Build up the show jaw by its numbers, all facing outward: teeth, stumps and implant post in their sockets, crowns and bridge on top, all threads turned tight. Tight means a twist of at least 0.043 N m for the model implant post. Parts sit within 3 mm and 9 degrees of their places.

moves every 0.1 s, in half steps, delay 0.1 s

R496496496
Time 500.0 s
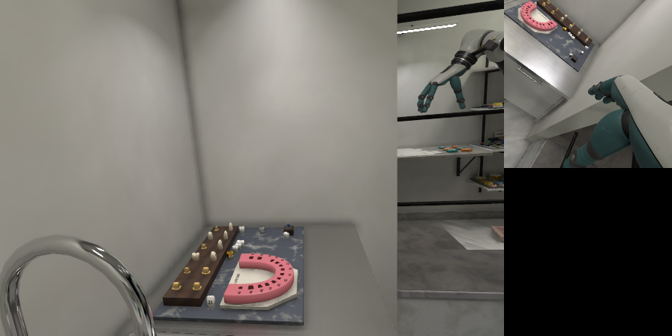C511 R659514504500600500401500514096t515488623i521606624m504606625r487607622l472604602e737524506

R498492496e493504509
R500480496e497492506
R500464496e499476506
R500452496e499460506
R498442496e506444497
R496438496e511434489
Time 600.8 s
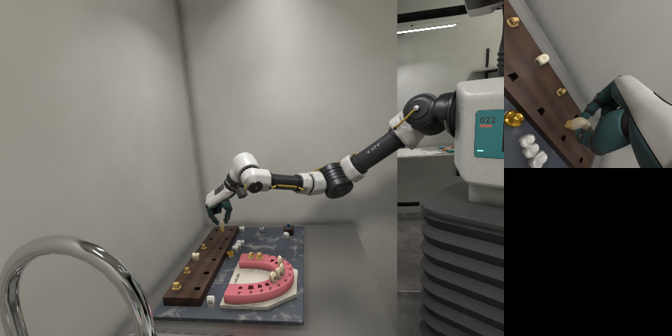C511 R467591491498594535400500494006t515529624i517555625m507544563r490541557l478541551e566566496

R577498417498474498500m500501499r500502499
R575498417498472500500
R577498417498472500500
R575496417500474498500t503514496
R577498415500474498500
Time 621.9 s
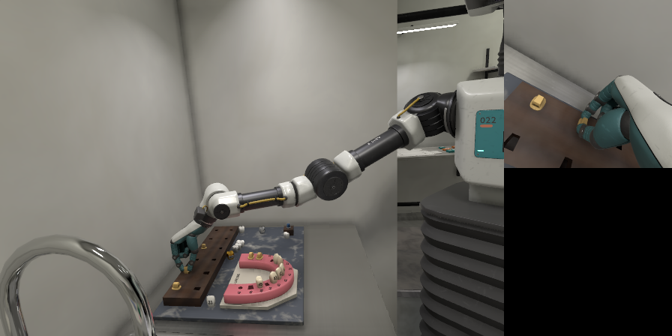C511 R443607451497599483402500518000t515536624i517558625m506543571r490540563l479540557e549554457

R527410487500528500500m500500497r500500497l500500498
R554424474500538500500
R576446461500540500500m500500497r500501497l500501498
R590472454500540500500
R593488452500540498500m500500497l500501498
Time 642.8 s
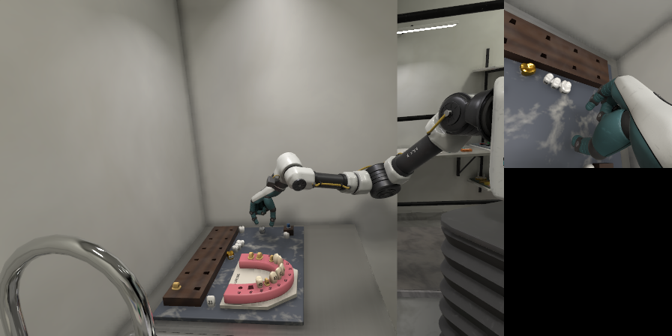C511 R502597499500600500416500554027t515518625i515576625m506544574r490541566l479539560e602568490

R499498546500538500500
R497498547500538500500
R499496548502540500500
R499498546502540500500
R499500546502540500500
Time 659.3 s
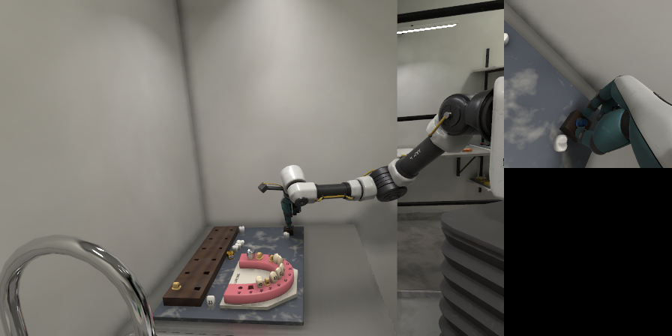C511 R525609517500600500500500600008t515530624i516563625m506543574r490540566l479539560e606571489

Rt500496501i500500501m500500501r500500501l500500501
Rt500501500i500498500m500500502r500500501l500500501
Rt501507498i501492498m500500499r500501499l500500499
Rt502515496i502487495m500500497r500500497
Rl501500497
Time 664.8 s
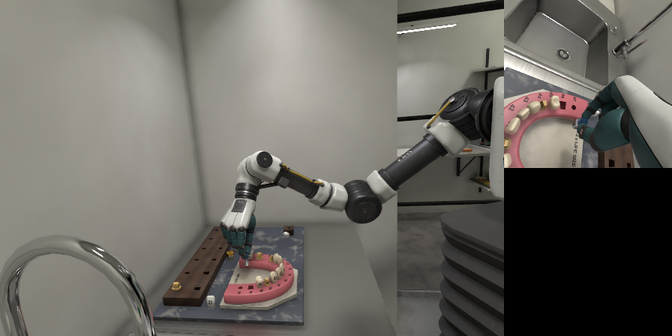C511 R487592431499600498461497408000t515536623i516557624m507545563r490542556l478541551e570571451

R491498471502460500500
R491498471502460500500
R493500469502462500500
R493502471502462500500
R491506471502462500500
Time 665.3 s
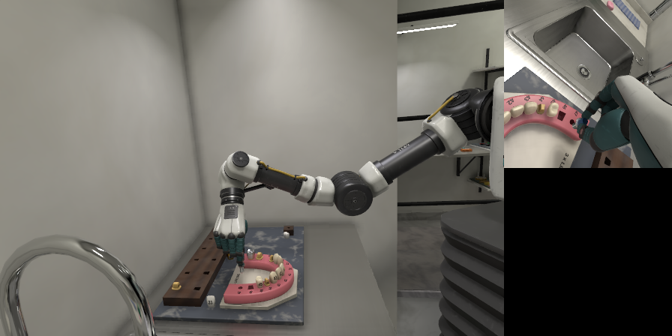C511 R484592423500600499495499400000t515536623i516557624m507545563r490542556l478541551e560560441

R493514477502464500500
R496522486502468502500
R502522496502476502500
hold
hold
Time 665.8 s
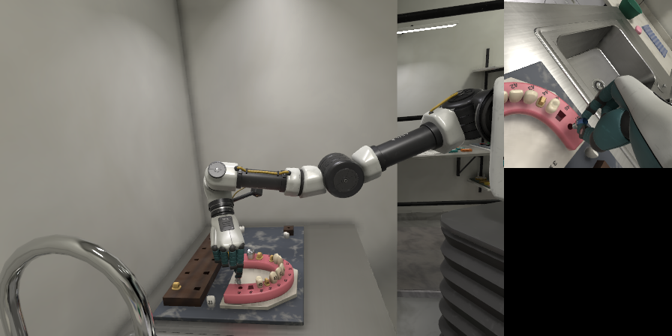C511 R483598419500600500522500403000t515536623i516557624m507545563r490542556l478541551e552545433

hold
R506496497
hold
hold
hold
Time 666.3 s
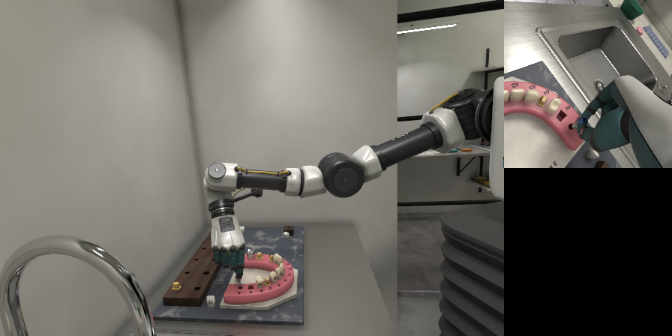C511 R483598419500600500522500403000t515536623i516557624m507545563r490542556l478541551e552545433

R506498499498500500500
R506502499496500500500
R506506501
R506506499
R504506498
R504506498
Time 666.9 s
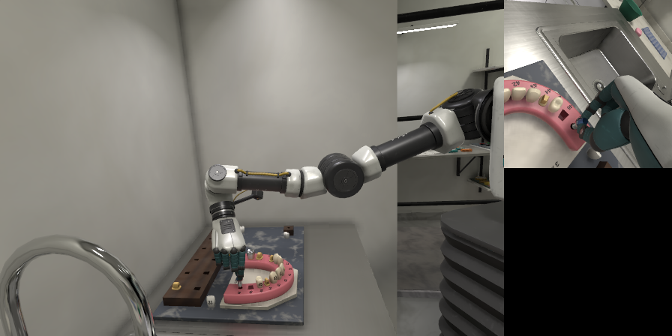C511 R483599420500600498522498403000t515536623i516557624m507545563r490542556l478541551e552546434

R504506498t502515495r500501500
R506506497
R506506497
R506506499
R504504500
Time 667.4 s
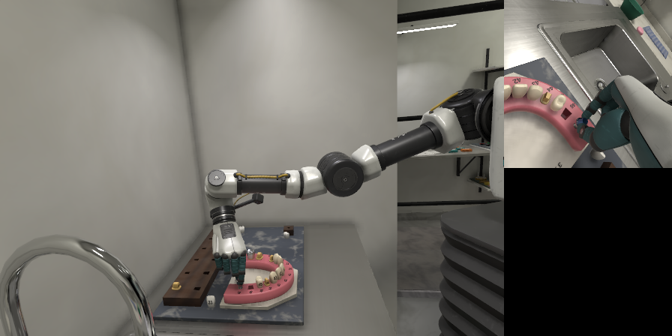C511 R483602420500600498522498403000t515536623i516557624m507545563r490543556l478541551e552545433

R504504498
R504502498
R506496497
hold
hold
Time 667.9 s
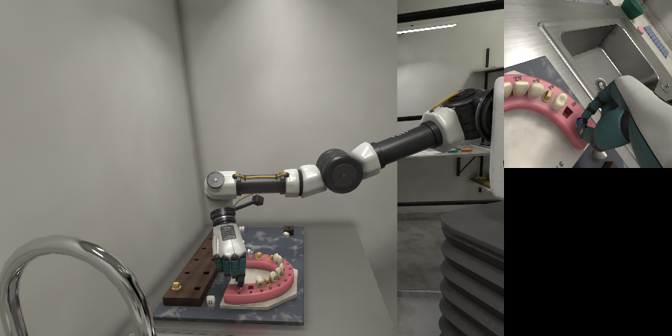C511 R483603420500600498522498403000t515536623i516557624m507545563r490543556l478541551e551543433

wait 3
Rt501512496i502488496
Rt501504498i501496498m500500501r500500501l500500501
Rt500496500i500505500m500500502r500499502l500499502
Rt498496500i501505500m500500503r500499503
Rt495498500i505503500m500500503l501499502
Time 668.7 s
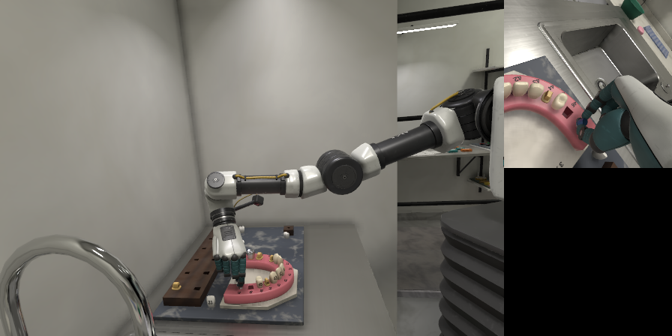C511 R483603420500600498522498403003t515533623i516559624m507545564r490542558l478541553e551543433

Rt491502500i509499500r500500502l501500502
Rt490505500i509495500m500500502
Rt494506500i506494500r500500501
Rt501508500i500492499m500500502r500500501l500500501
Rt508510498i496489497
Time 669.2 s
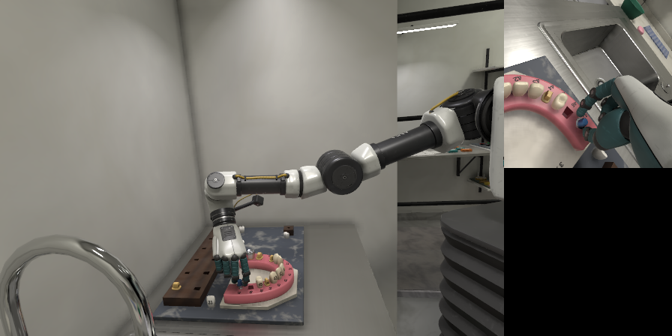C511 R483603420500600498522498403000t505537623i527556624m507545567r490542560l479541555e551543433

Rt510511498i495488496r500500501
Rt510507499i496493498
Ri496493497l500500501
Rt510507498m500500501
Rt510509497i497492496r500500501
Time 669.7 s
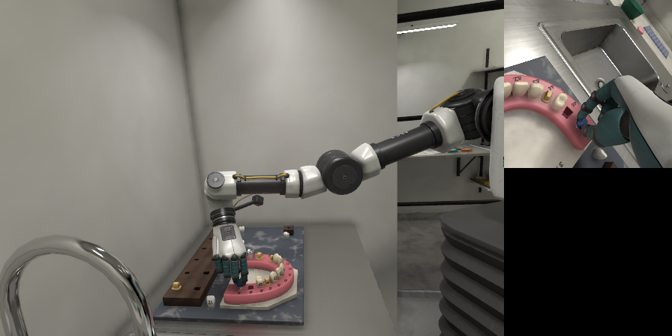C511 R483603420500600498522498403000t508538624i522554625m507545569r490542561l478540556e551543433

Rt510510496i497491496
Ri497490495
Rt509512495i497490495
Rt509513495
hold
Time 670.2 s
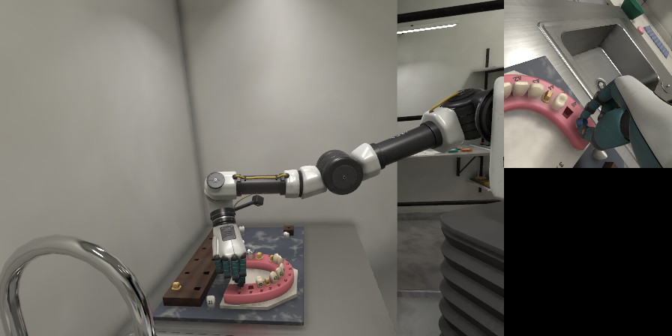C511 R483603420500600498522498403000t512536624i517556624m507545570r490542562l478541556e551543433

Rt503499499i499502500
Rt502496499i499504500
Rt501496500i499505500
Rt498498500i503503500
Rt492501500i507500500
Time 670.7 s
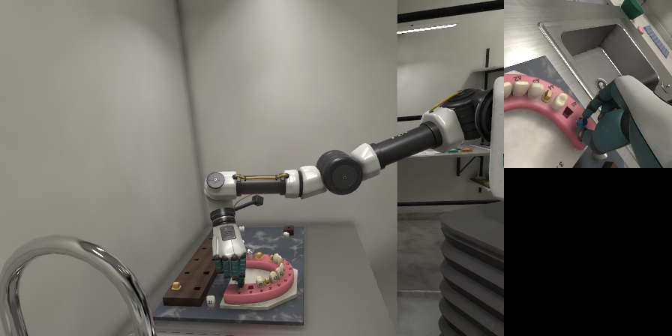C511 R483603420500600498522498403006t516532623i516561624m507545570r490542562l478541556e551543433

Rt489504500i510496500
Rt490505500i509495500
Rt497507500i503493499
Rt505510499i498490498
Rt510512498i494488496
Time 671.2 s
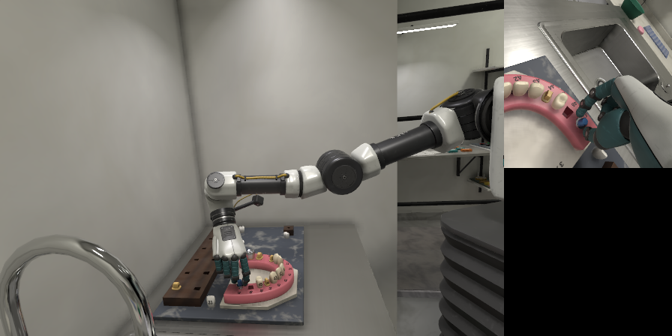C511 R483603420500600498522498403000t504538623i526555624m507545570r490542562l478541556e551543433

Rt511507499i495492498
hold
Rt510507498
Rt510509497i498492496
Rt510510496i497491495
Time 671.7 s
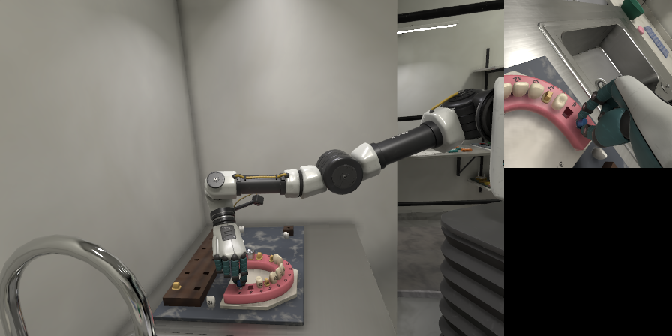C511 R483603420500600498522498403000t508538624i522554625m507545570r490542562l478541556e551543433

Rt510511496
Rt510511496
Ri499489496
Rt508513495
Rt504500499i498501500
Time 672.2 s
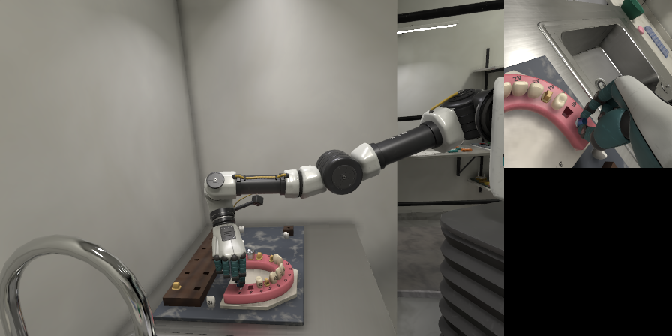C511 R483603420500600498522498403000t513536624i518557625m507545570r490542562l478541556e551543433

Rt503497500i499503500
Rt502496500i498505500
Rt499497500i501503500
Rt494499500i505501500
R504496498t490503500i510498500
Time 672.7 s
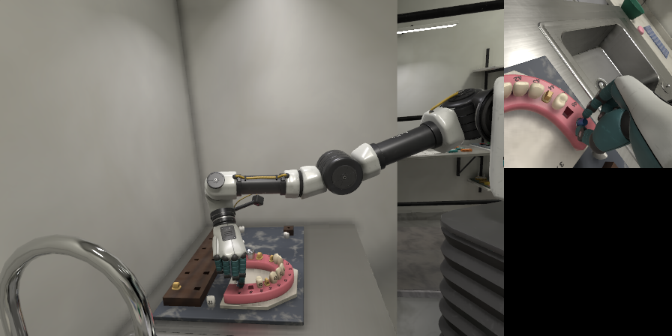C511 R483603420500600498522498403006t515532624i517561625m507545570r490542562l478541556e551543433

Rt489505500i509495500
Rt494507499i505494499
Rt502509499i499492498
Rt508511498i495489497
Rt510511498i495488496
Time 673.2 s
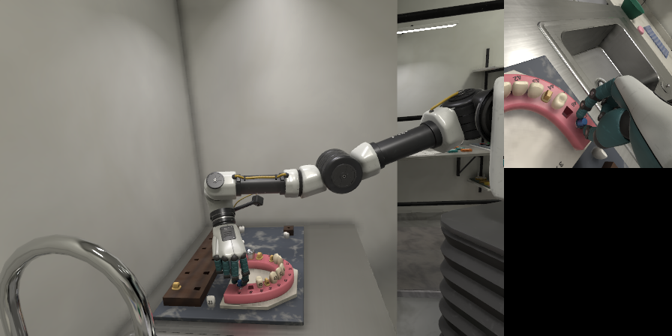C511 R483604420500600498522498403000t506539623i525554624m507545570r490542562l478541556e551543433

Rt510506499i496492498
Rt510507498i497493497
Ri497492496
Rt510509497
Rt510510496i497491495
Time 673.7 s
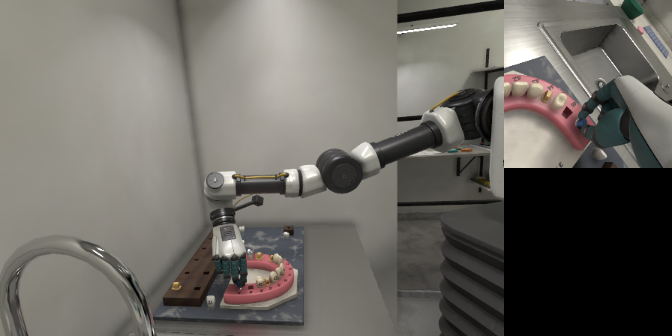C511 R483603419500600498522498403000t509538624i521555625m507545570r490542562l478541556e551543433

Rt510511496
Ri498489496
Rt509512496
hold
Rt504497500i499502500
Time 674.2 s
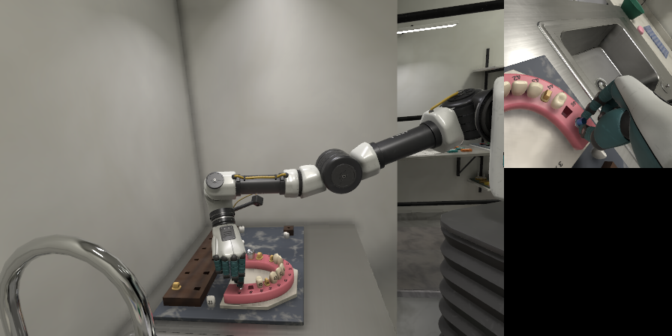C511 R482603420500600498522498403000t512537624i516557625m507545570r490542562l478541556e551543433

Rt504495500i499505500
Rt503495499
Rt497498499i504503499
R506496497t491501500i508499500
Rt489505500i511496500
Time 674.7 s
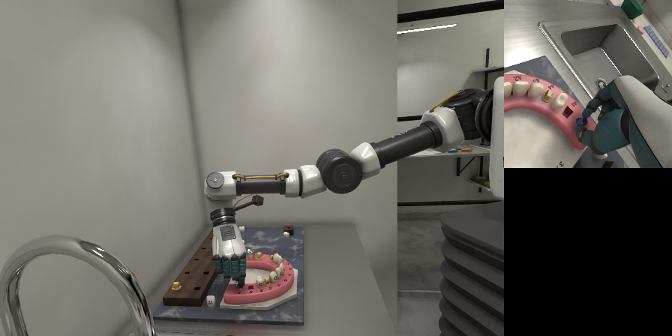C511 R483604420500600498522498403006t512532623i520561624m507545570r490542562l478541556e551543433

Rt492506500i508494500
Rt499508500i502493499
Rt506510499i496490497
Rt510512498i494488496
Rt510507499i495492498
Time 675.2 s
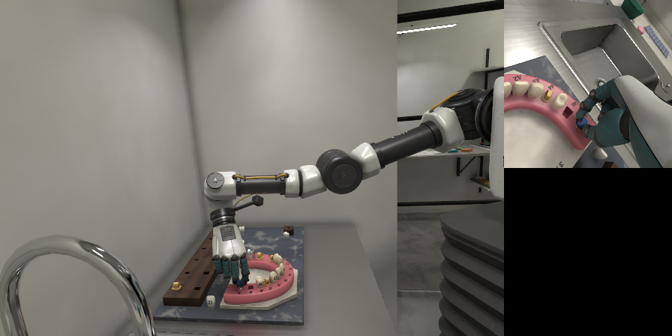C511 R483604420500600498522498403000t507540624i525553624m507545570r490542562l478541556e551543433

Rt510507498
Ri497493497
Rt510509497
Rt510510496i497491495
Rt510511496
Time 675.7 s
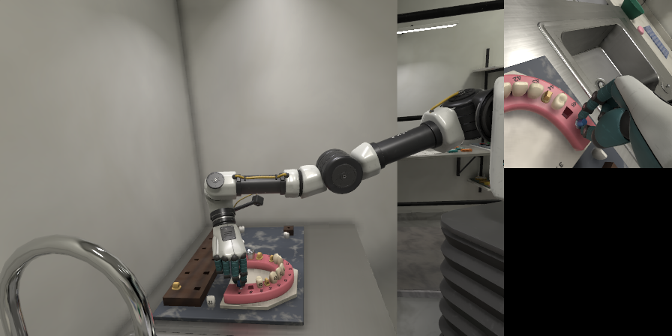C511 R483604419500600498522498403000t510537624i521555625m507545570r490542562l478541556e551543433

Rt510512495
R506496499i499489495
hold
Rt504499500i499501500
Rt503496500i499504500
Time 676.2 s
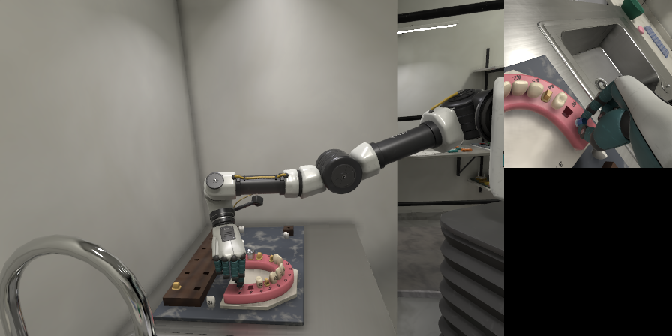C511 R483604420500600498522498403000t513536624i516557624m507545570r490542562l478541556e551543433

Rt502496500i499505500
Rt499497500i502503500
Rt493500500i506501500
Rt490503500i510497500
Rt489506500i509495500
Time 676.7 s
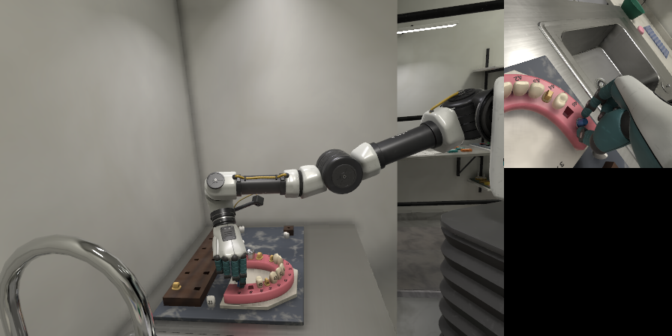C511 R483604420500600498522498403006t512532624i520561625m507545570r490542562l478541556e551543433

Rt496507499i505494499
Rt503510499i498491498
Rt509512498i495488497
Rt511508499i495491498
hold
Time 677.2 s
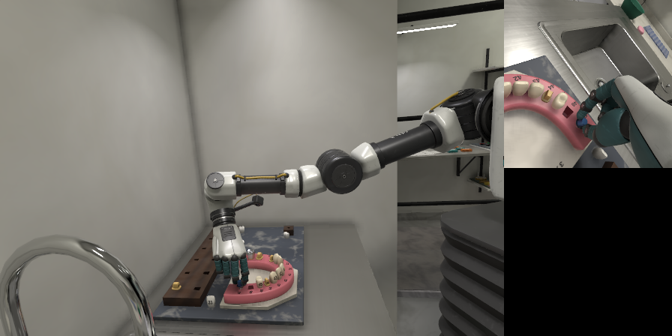C511 R483604420500600498522498403000t507540624i524553624m507545570r490542562l478541556e551543433

Rt510507498
Rt510508497i497492496
Rt510509496
Rt510510496i496491495
Rt510511496
